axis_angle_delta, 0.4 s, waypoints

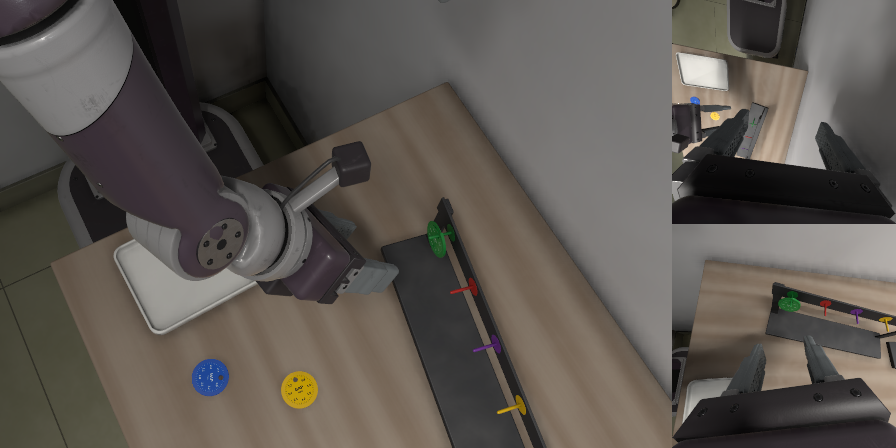R 430 102 117, 13 61 -78, 95 13 27, 54. L 315 269 313, 0 0 -100, 0 100 0, 94. Camera 585 -56 720, -29 24 -93, 49 87 7

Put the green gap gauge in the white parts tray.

right position: 0.7 4.6 -1.6; rotation: 0.58 0.51 -0.64 29.0
left position: 0.0 0.0 0.0
